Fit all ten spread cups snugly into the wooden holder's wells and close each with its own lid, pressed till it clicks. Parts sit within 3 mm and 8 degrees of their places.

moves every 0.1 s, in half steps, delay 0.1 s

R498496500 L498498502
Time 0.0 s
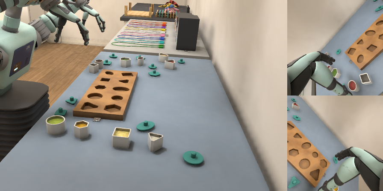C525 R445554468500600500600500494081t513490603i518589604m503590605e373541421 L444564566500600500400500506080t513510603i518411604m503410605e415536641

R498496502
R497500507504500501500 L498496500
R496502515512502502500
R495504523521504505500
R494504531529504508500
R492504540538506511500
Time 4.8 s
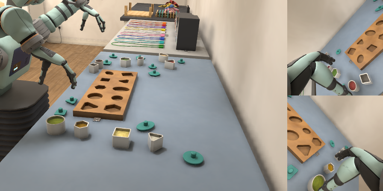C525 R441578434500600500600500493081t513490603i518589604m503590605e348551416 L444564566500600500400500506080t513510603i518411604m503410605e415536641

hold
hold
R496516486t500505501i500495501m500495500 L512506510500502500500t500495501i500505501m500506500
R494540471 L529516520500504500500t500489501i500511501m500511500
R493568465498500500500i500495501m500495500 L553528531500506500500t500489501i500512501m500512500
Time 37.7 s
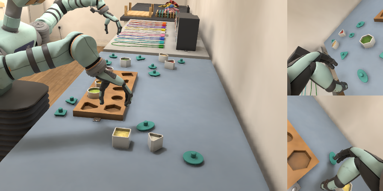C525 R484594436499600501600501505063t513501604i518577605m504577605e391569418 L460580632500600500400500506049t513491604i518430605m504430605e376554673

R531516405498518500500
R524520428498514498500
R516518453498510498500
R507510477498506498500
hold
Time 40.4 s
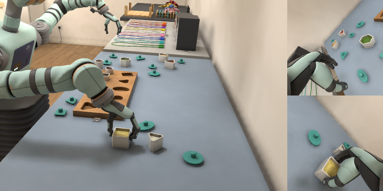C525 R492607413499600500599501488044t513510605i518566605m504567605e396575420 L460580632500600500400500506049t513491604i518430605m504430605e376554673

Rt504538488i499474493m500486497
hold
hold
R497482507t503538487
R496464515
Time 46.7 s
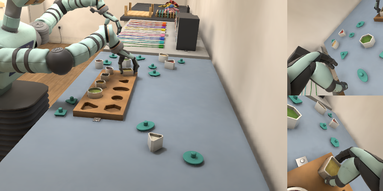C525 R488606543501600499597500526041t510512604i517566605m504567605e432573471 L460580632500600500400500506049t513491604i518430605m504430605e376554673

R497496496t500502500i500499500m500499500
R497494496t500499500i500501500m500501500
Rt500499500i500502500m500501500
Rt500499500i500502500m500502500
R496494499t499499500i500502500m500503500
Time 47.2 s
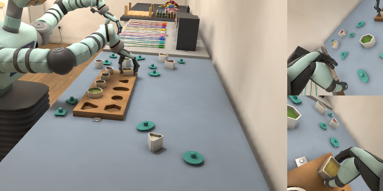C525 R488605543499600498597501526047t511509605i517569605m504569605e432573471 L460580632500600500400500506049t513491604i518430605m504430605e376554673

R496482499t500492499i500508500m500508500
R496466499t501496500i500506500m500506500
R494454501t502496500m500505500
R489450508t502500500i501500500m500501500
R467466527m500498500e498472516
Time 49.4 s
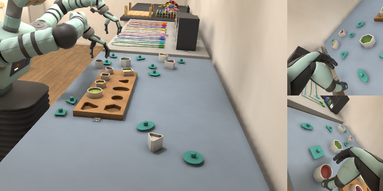C525 R450600577499600500596501528057t513504604i518574605m504574605e431557495 L460580632500600500400500506049t513491604i518430605m504430605e376554673

R500534498t500506500i500495500m500495500
R498528498t500506500m500495500
R498514498t500505500i500495500m500495500
R498502498t500505500i500495500m500495500
Ri500495500m500495500
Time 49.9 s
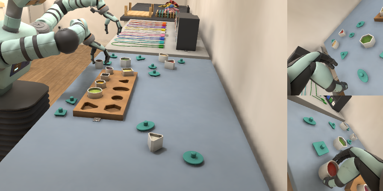C525 R450607577499600500596501528046t513510604i518569605m504569605e431561495 L460580632500600500400500506049t513491604i518430605m504430605e376554673

Rt500504500i500495500m500495500
Rt500504500i500495500m500495500
Rt500499500i500500499m500495500
Rt500501500i500499500m499500500
Rt501512498i500492499m500498499
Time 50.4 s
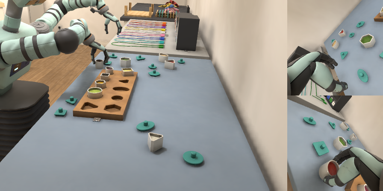C525 R450607577499600500596501528038t513512604i518564605m504562605e432561495 L460580632500600500400500506049t513491604i518430605m504430605e376554673

Rt502524495i499485497m500494498
Rt501522495
Rt501522495i499485497m500492498
Ri499484497
Rt502523494i500484496
Rt502524494m501492498
Rt502525494i499484496
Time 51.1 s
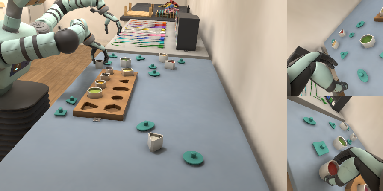C525 R450607577499600500596501528035t512515604i518562605m503562605e432561495 L460580632500600500400500506049t513491604i518430605m504430605e376554673

Rt502525493i499484496
Rt503526493i499483496
Rt503527493
Rt503527492i499482495m500491497
R498494498t503528492
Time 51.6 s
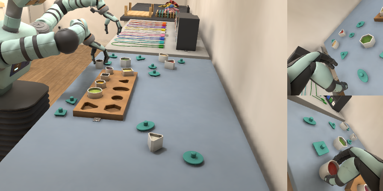C525 R450607577499600500596501528034t512515604i519562605m504562605e432561495 L460580632500600500400500506049t513491604i518430605m504430605e376554673

R498482498
R499464496t503529491i498481494
R502446484m501490497
R507432465t504530490i499480494
R516428441
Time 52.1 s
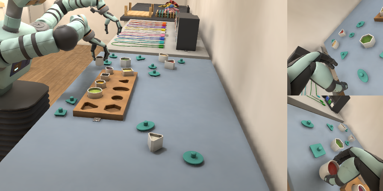C525 R451599574499600500596501528034t512515604i518562605m503561605e430555491 L460580632500600500400500506049t513491604i518430605m504430605e376554673

R525436420500502500500e495486426
R527460409e497504422
R529482407
R529492407500500500500
R527496409
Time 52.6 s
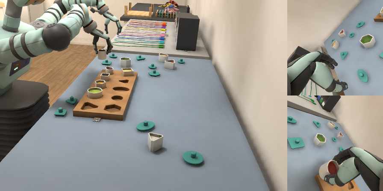C525 R457588554499600500596501528034t513515604i519562605m504561605e429554474 L460580632500600500400500506049t513491604i518430605m504430605e376554673

R527498409
R527498407
R527496407
R529496407
R529496409
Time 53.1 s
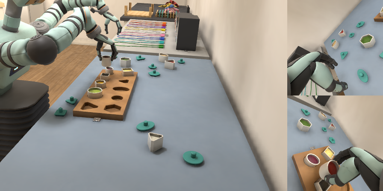C525 R466588529499600500596501528034t513515604i519562605m504561605e423559452 L460580632500600500400500506049t513491604i518430605m504430605e376554673

R527498409
R527498409e471528450
R527498407500500498500
R529504407
R527514409
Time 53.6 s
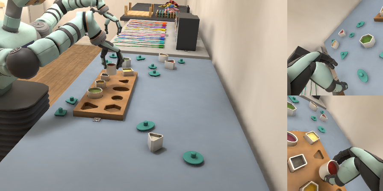C525 R474588504500600501596500528034t513515604i519562605m504561605e414565436 L460580632500600500400500506049t513491604i518430605m504430605e376554673

R528534411
R526546415
R519542435
R512528456
R503512479
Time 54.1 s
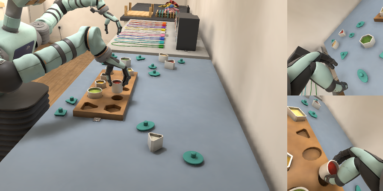C525 R482598481500600501596500528034t513515604i519562605m504561605e405573427 L460580632500600500400500506049t513491604i518430605m504430605e376554673

hold
R498496500
hold
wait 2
R498496502
hold
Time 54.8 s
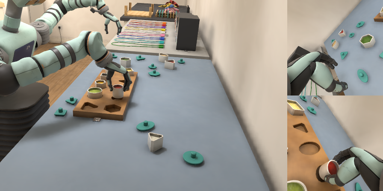C525 R482600479500600500596500528034t513515604i519562605m504561605e405574426 L460580632500600500400500506049t513491604i518430605m504430605e376554673

hold
hold
R496498501
R492500501
R492502499498500500500
R494504499
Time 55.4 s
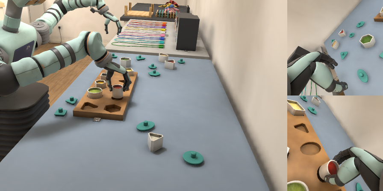C525 R482600479500600500596500528034t513515604i519562605m504561605e404574426 L460580632500600500400500506049t513491604i518430605m504430605e376554673

R496506501
R498508500
R498508498
R498508498
R498510500
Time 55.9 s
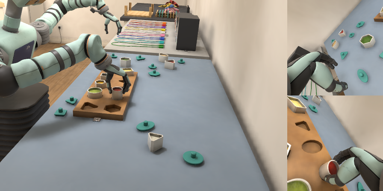C525 R482602479500600500596500528034t513515604i519562605m504562605e404574426 L460580632500600500400500506049t513491604i518430605m504430605e376554673

R498514500
R498518500t505529491i497479494
R498522500
R496524503t504529491i499480495
R498522500
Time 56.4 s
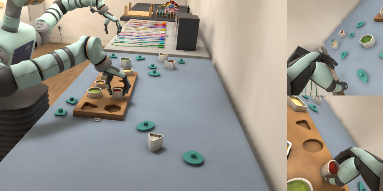C525 R482605479500600499596500528034t513515604i517562605m503562605e404576425 L460580632500600500400500506049t513491604i518430605m504430605e376554673

R498518498
R496518501
R498520500
R498520500500500502500
hold
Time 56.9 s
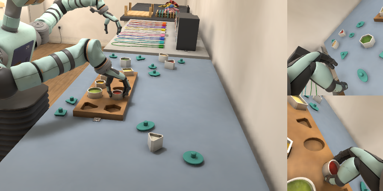C525 R482606479501600499596499528034t512516604i519562605m503562605e404577425 L460580632500600500400500506049t513491604i518430605m504430605e376554673

hold
hold
R498506498t501515497i499490498m500495499
R498496498t500501500i499500500m500499500
R498496500t500499500i500501500m500501500
R496494501t500499500i500502500m500502500
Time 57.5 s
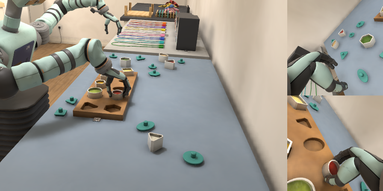C525 R482606479500600500596500528036t512514604i518563605m503562605e404576425 L460581632500600500400500506049t513491604i518430605m504430605e376554673

R496478499t500499500i500502500m500503500
R496460499i500501500m500501500
R496440501t500493500i500506500m500506500
R498426500t500492500i500509500m500509500
R498434500i499507500m500507500
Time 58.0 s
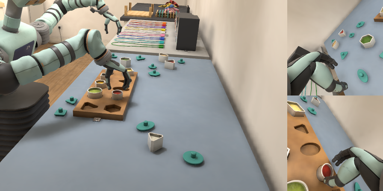C525 R482596479500600500596500528045t512510604i519568606m503567605e404573426 L460580632500600500400500506049t513491604i518430605m504430605e376554673

R498452500t500497500
R498474498
R498490498m501501500
hold
hold
hold
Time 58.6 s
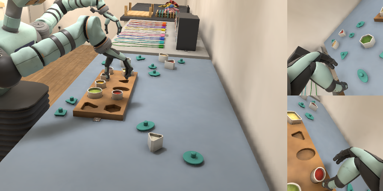C525 R482588479500600500596500528056t512505604i518573605m504573605e406568428 L460580632500600500400500506049t513491604i518430605m504430605e376554673

hold
hold
R498500498
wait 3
B501497500
B506488499
